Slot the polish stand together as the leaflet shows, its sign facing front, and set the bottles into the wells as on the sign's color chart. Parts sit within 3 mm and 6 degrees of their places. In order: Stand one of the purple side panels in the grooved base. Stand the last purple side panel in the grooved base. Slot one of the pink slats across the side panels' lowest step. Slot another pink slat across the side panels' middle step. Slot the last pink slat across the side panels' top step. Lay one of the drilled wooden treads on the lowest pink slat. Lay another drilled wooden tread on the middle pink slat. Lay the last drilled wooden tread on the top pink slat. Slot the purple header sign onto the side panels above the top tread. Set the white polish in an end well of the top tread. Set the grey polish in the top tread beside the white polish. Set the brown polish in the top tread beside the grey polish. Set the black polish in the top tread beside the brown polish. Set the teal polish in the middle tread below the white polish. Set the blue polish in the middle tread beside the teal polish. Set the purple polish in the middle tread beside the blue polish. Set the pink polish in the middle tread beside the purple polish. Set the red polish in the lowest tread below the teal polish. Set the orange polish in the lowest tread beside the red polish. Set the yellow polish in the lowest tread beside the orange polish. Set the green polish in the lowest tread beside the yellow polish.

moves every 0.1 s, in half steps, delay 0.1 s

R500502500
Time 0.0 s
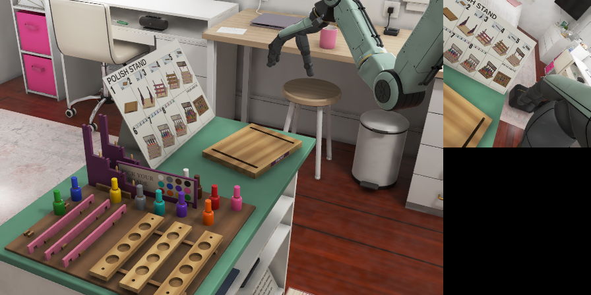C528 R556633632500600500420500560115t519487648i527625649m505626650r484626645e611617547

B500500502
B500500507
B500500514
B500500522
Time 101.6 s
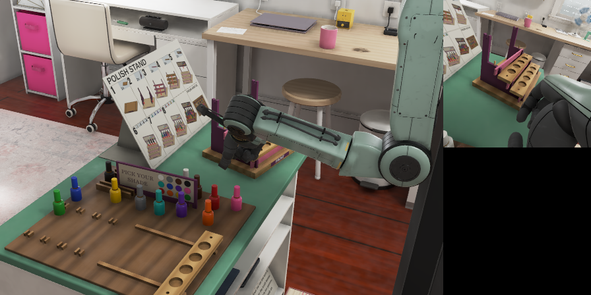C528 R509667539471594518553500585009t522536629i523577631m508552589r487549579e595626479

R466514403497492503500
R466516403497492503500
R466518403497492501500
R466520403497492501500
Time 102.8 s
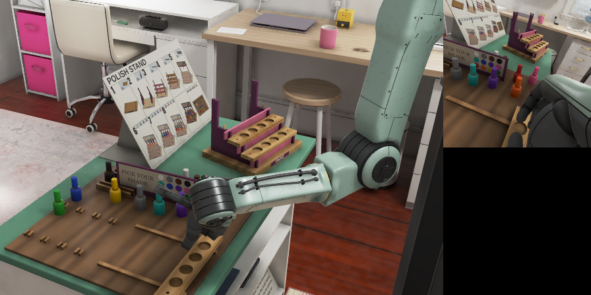C528 R488681476468593516544500590009t522536629i523577631m508552589r487549579e573625475

R490526469497498497500
R495520483
R498510493
hold
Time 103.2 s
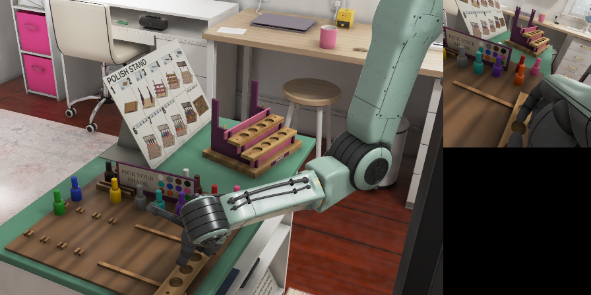C528 R487684471469594515543500590009t522536629i523577631m508552589r487549579e570625473

hold
hold
R499512502
R499524502
R500530500
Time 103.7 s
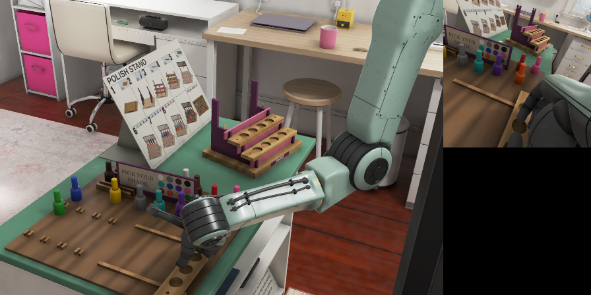C528 R487687472469594514543500590009t522536629i523577631m508552589r487549579e570624473

R500530500
R500524500
R500518500
R500510500
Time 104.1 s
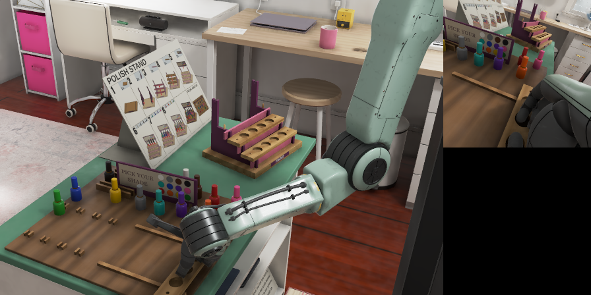C528 R486691471469594515543500590009t522536629i523577631m508552589r487549579e570624473

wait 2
Rt500501500i500498500
Rt500504500i501495500
hold
Ri501495500
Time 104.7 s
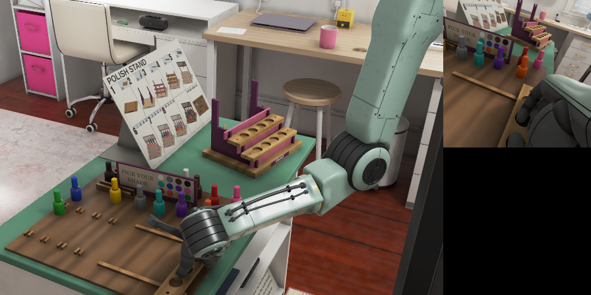C528 R487691472469594515543500590006t522538629i524575631m508552589r487549579e569624473

Rt500502500i500495500
R499508497i500495500
Rt500502500i500495500
Rt500503500i500499500
